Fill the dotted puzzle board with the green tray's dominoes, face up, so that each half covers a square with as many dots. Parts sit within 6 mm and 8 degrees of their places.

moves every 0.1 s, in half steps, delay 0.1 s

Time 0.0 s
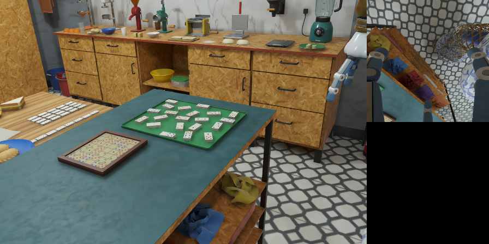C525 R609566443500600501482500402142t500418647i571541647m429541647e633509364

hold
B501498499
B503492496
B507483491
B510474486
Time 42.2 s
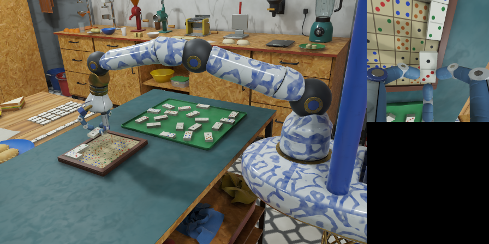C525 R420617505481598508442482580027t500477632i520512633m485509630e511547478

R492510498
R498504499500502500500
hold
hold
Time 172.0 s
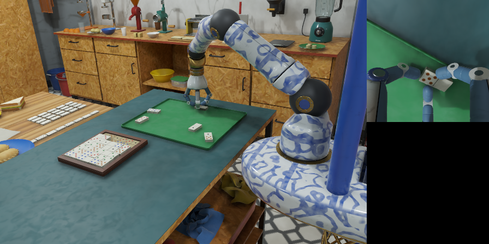C525 R512628578500600500585500448029t500478633i520511633m480512633e534531507

Rt500500498i496498497m504498497
Rt500501498
Rt500503499i494498497m506497497
Rm506498498
hold
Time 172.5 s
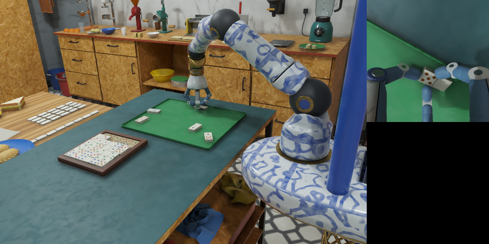C525 R512628578499600500585500448028t500479631i520510632m480510632e534531507

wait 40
R500500500
hold
hold
hold
hold
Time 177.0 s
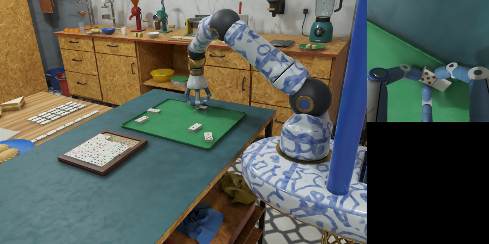C525 R512628578499600500585500448026t500480631i520510632m480509632e534531507

R500496500
R500490500
R495474496500496500500
R488462490500486500500
R470466476500466500500
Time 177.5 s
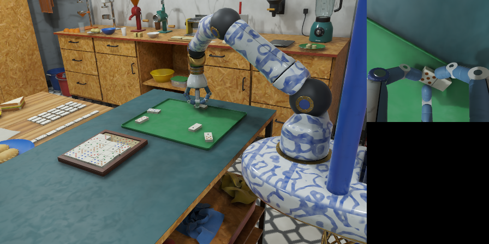C525 R512625578500600500586500448026t500480631i520510632m480509632e534530507

R452474460499444502500
R431480445501424503500
R418480434501408503500
R411486430501400503500
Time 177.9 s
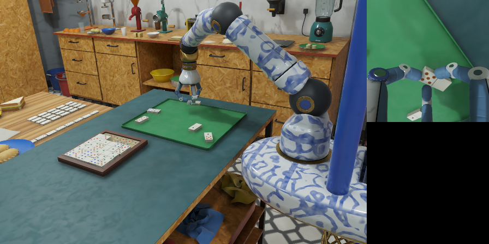C525 R502619570498600500599502484026t500480631i520510632m480509632e534526501

R409490429501398504500
R409492429503398505500
R412494428503398505500
R412496428503398503500
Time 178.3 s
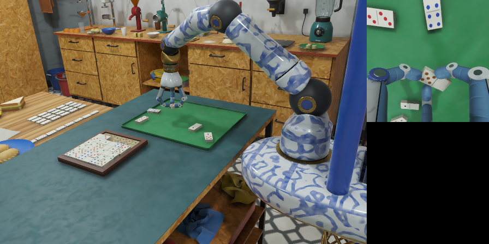C525 R483617555496600500583503556026t500480631i520510632m480509632e533524496

R411496430503398503500
R409494429505398504500
R410496428505398504500
R410496428505398504500
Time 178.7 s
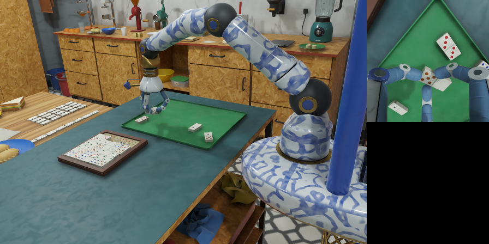C525 R464616539495600500521501598026t500480631i520510632m480509633e528526493

R411498430505398506500
R411502430506400506500
R414508433507404504500
R426512441505416504500
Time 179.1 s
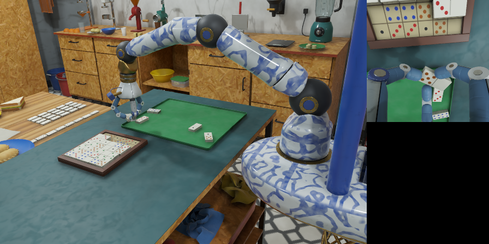C525 R444615523492600500448496585026t500480631i520510632m480509633e521534491

R443516455505434504500
R465516472503460503500
R481516486501480503500
hold
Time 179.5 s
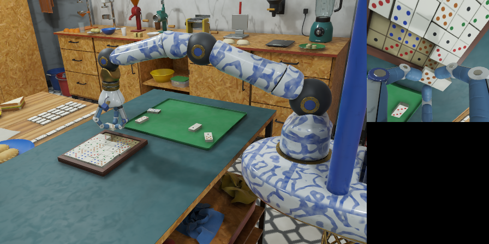C525 R431619513491600499413492549026t500480631i520510632m480509633e514547489

R500502500500498500500
hold
R500500500
hold
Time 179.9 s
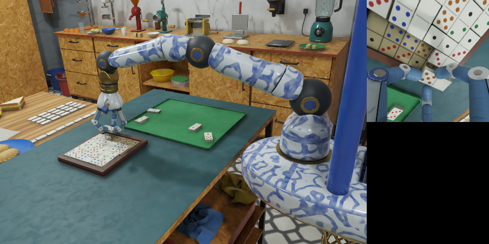C525 R431620513491600499412492547026t500480631i520510632m480509633e514547489

R500500500
R496508499505502504500
R494516498506502506500
R497516497505500506500
R498514499
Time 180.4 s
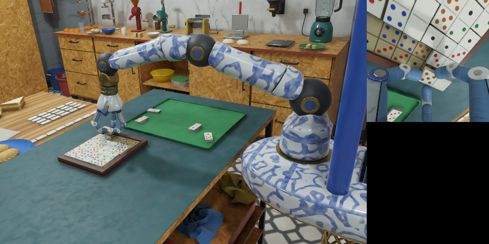C525 R430622512488599502413489548026t500480631i520510632m480509633e514546488

R500510500
R500508500i495499498
Rt500498501i497500499m503501499
Rt500495501i501502500m499503499
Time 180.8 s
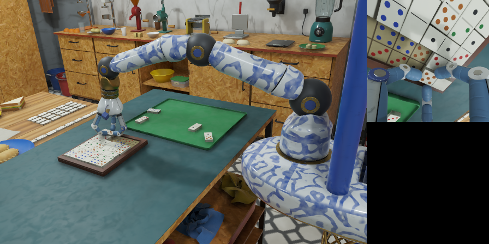C525 R430624512487599503413488547026t500480631i520510632m480509632e514545487

Rt500493501i503504500m497504500
Rt500494501i504504500
Rt500497501
hold
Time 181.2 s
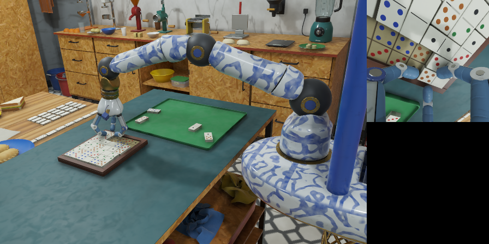C525 R430624512487599503413488547035t500474632i522513632m478513632e514545487

hold
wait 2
R500492500i499500500
R502484501
R506472500
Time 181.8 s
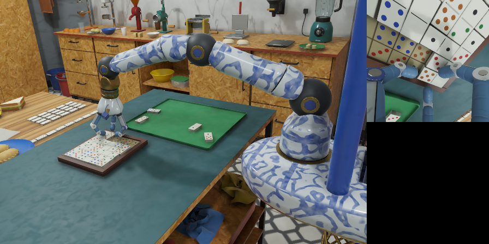C525 R430623512487599503413488547038t500473633i523514632m477513632e514545487

R517464499
R542470499499500497500
R570480499499502496500
R599490498499502496500
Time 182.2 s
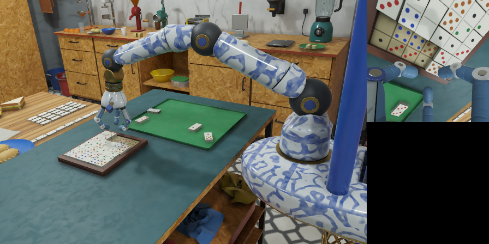C525 R439617512488599502413489548037t500473633i523514632m477513632e521533487

R619494495500500494500
R630498495498500493500
R629502497498500493500
R629504497498500493500
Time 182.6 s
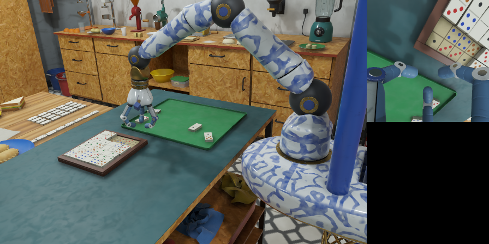C525 R461617512491600502413491548037t500473633i523514632m477513632e533518485

R631504495499502491500
R630504495499502491500
R629504497496500492500
R626508498496500492500
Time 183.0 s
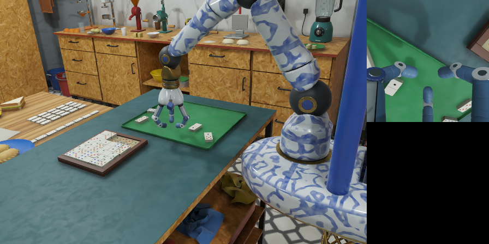C525 R489618511495600502413495549037t500473633i523514632m477513632e548506482

R623510497498500493500
R606512496498500493500
R583514497
R551516499499500496500
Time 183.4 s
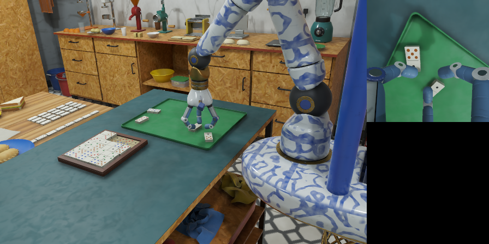C525 R514620510498600500413498549037t500473633i523514632m477513632e562499480

R525516500
R510510501
hold
hold
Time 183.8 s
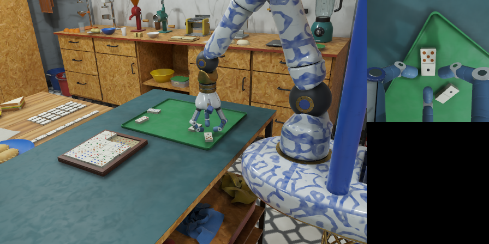C525 R519623510499600500413499549037t500473633i523514632m477513632e563499480

hold
R498510499
R498518499
R498522499
R500518500t500503500i498499500m502499500
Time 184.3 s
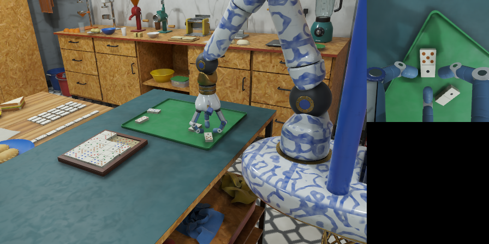C525 R519625510500600500413500549037t500473633i523514632m477513632e561500481

R500512500t500505500i496497500m504498500
R500508500t500505500
R500504500502500501500t500504500i496498500m504498500
Rt500499500i499499500m501500500
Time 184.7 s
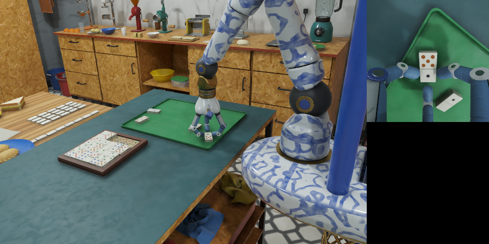C525 R519628510500600500413500549030t500477633i520512633m480511632e560500482

Rt500501498i497497498m503498498
Ri496496497
Rt500504498i495496497m504497498
hold
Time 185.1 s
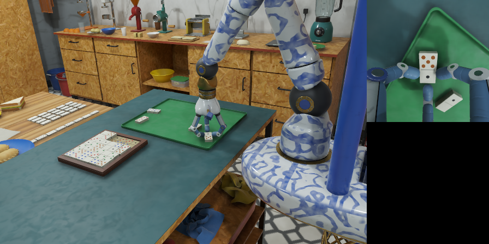C525 R519628510499600501413499549028t500476632i519512632m483510631e560500482

Ri496496498
Rm501500500
Ri497495498
R500494500
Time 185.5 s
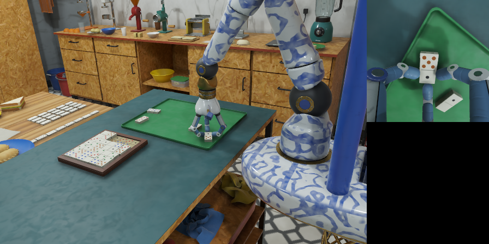C525 R519628510499600501413499549026t500477633i518513632m485508630e560500482

R500488500
R494472500500502500500
R481458500500504500500
R454460500501508503500
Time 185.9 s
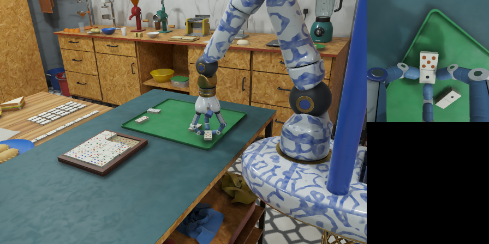C525 R518625510499600501413499549026t500477633i519512633m485509630e561499480

R425470499503512505500
R393480500502516507500
R372484500502520507500
R361490500503522509500i497494498
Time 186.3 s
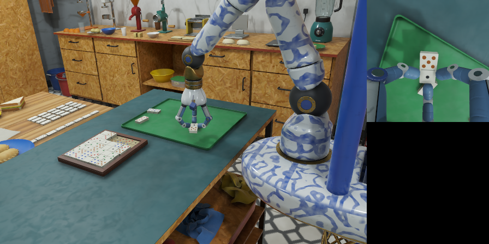C525 R503618510497600502417496556026t500477633i519512633m485509630e558501479

R360492500503524511500
R360492500503524511500
R360494500503522511500
R360496500503522511500
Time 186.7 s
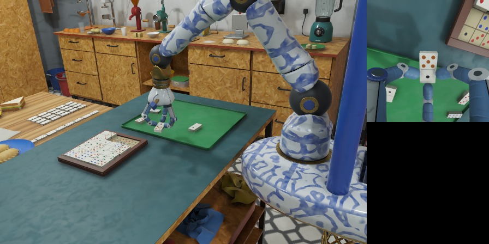C525 R469615510491599505430490571026t500477633i519512633m486509630e538512480

R365498502503522511500
R384506501501518511500
R410516501501514511500
R442522503502510507500
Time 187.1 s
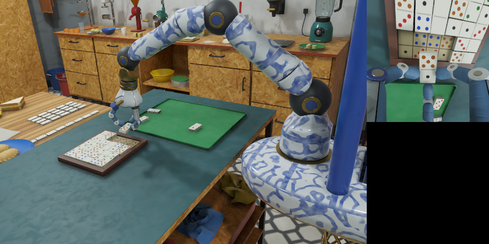C525 R445615509487599507441486579026t500477633i519512633m486509630e526524480

R470522501
R489514501
hold
R502500501499500502500
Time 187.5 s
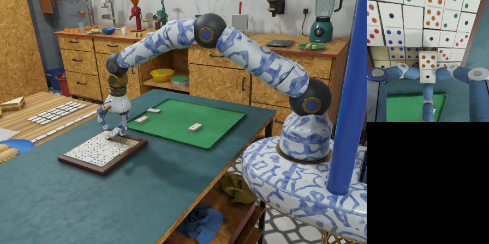C525 R437620510484598509445484582026t500477633i519512633m486509630e520531480

hold
hold
R500506500501506504500
R500514500500510506500
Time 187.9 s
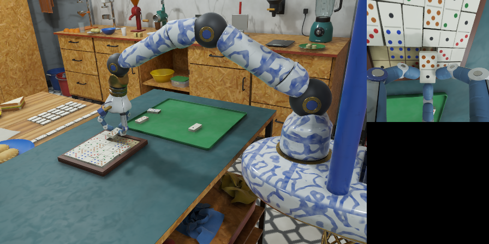C525 R437620510484598508445484582026t500477633i519512633m486509630e520531481

R501516498
R498514499501502503500
R498510499
R499504497
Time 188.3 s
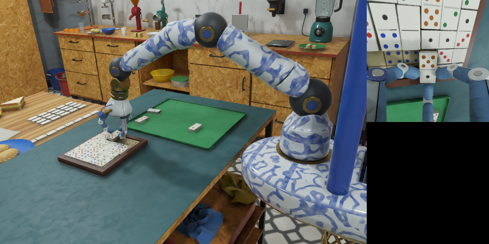C525 R437623509481598510449482584026t500477633i519512633m486509630e520530480

R501504498
R500508500
R497506501
R497502501t500503499i497496497
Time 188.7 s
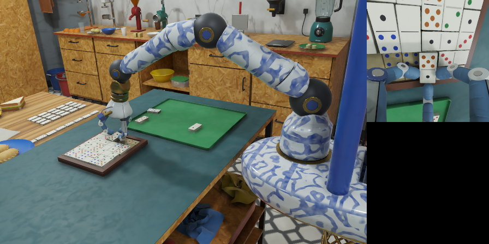C525 R437624509481598510449482584026t500477633i519512633m486509630e520531480

Rt500501500i499498499
R500500500t500499500i501500500
Ri502501500m499501500
Rt500498499m498501500
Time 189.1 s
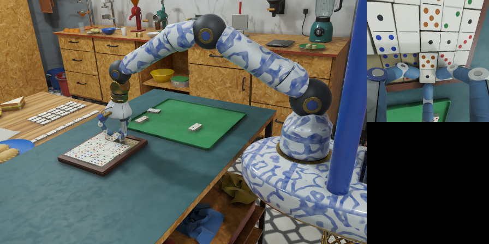C525 R436625509481598510449482584026t500476633i519512633m486509630e520532480

Rt500496500i504502500m494504501
Rt500497500m493504502
Ri502501500m494503502
Rm496502501
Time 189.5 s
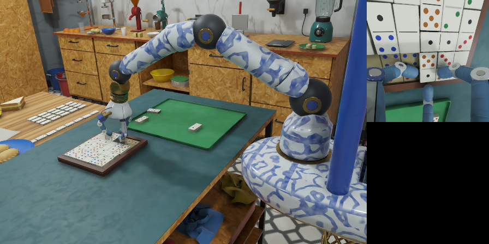C525 R436625509481598510449482584034t500473633i523513633m481511631e520532480

hold
hold
hold
R500492500
R499484502
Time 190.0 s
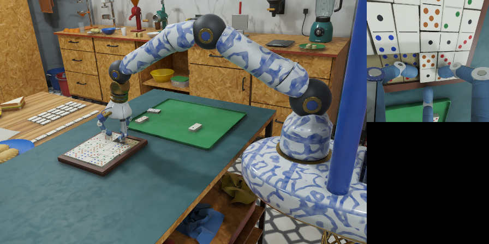C525 R436625509481598510449482584038t500473633i523514633m477513632e520532480

R504470508500498500500
R509460518499494497500
R522466543500488494500
R537480570500480492500
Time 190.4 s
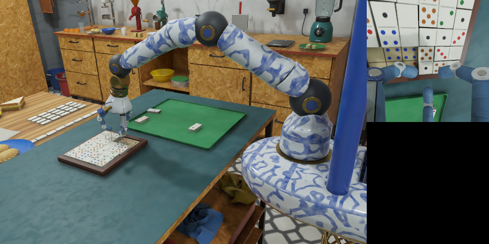C525 R438618512482598509447482583038t500473633i523514633m477513632e522529482

R553492598499470489500
R562500616498464487500
R565504625498462487500
R567506628498460487500
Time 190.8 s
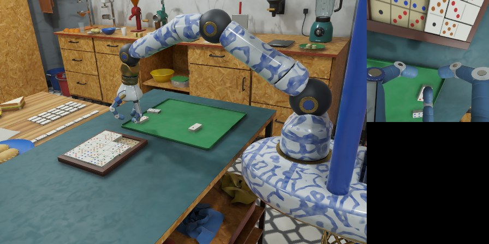C525 R447616530487599506431487571038t500473633i523514633m477513632e525530493

R569506627498460487500
R567508622498462487500
R555512603497468489500
R544518581498474493500
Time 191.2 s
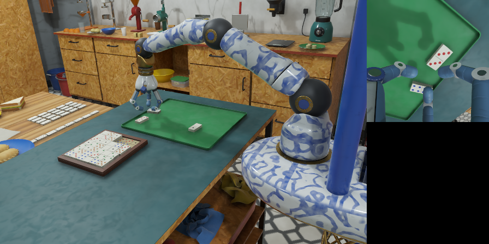C525 R462618557496600502412495548038t500473633i523514633m477513632e529540509

R526522550499484496500
R513520525
R503512509501498498500
hold
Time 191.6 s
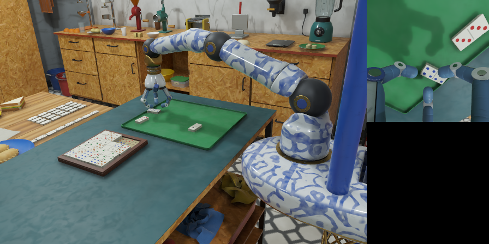C525 R468622569500600500407500536038t500473633i523514633m477513632e530550517

hold
hold
R500510500
R500518500
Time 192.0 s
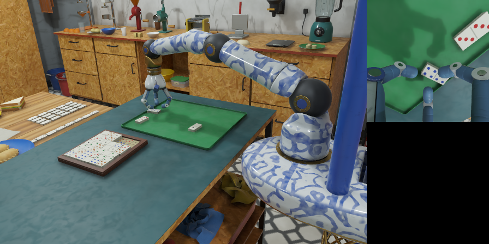C525 R468623570500600500407500536038t500473633i523514633m477513632e529551517

R500522500
R500518500502500501500t500504500i497498500m502499501
R500512500t500506500i495497500m504498501
R500506500t500506500m504497500
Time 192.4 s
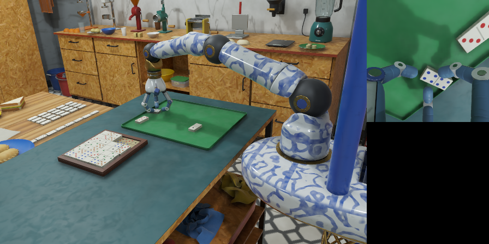C525 R468627570500600501407500536035t500475633i522513633m478513633e529552517

Rt500504500i496498500m504497500
R500502500t500500499i497498498m503498498
Rt500501498i495497497m505498497
Ri495498496
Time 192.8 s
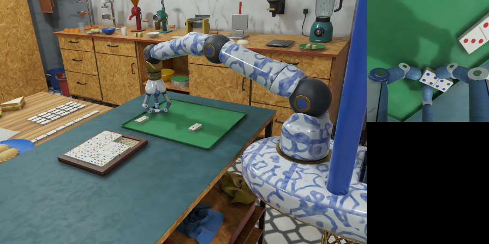C525 R468628570500600501407499536028t500479632i520510633m480510633e529552517

hold
Ri495499497
hold
hold
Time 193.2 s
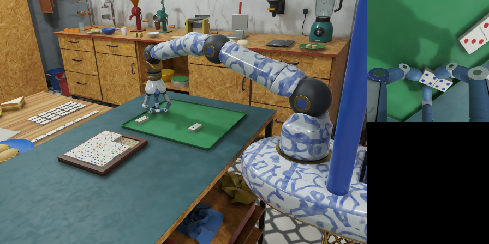C525 R468628570500600501407499536027t500480631i520509632m480510633e529552517

hold
R504498499
R504492499
R503486499
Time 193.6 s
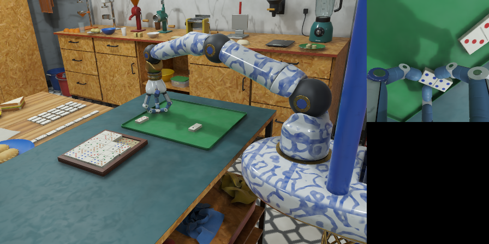C525 R469628570500600501407499536027t500480631i520509632m480510633e529551517

R498472493
R493460483498502499500
R486460458497504501500
R478470430495504503500
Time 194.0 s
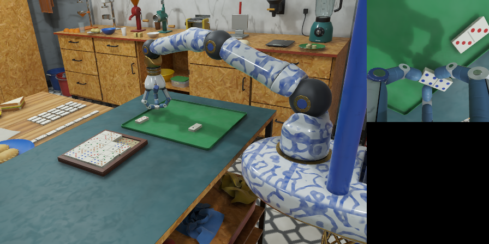C525 R468621567500600500407500537027t500480631i520509632m480510633e530548516

R471476401495506503500
R465482384492508504500
R461488377492508504500
R460490374491508503500
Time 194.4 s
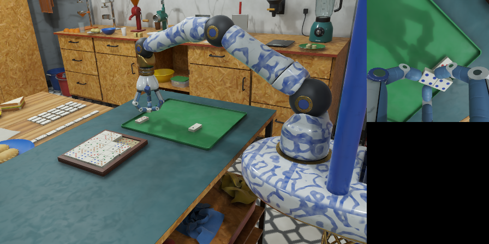C525 R461617545497600496409499541027t500480631i520509632m480510633e530536507

R459492372491510503500
R461492372491510503500
R462494375491508503500
R462498381492508504500
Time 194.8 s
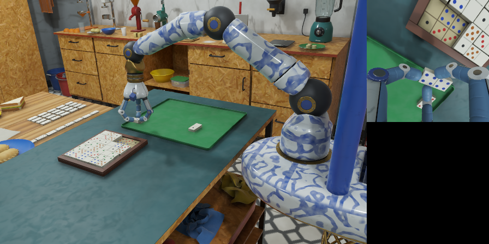C525 R453615518494599491412499548027t500480631i520509632m480510633e528528495

R467506397493506502500
R475512419493506502500
R485518449
R493520477
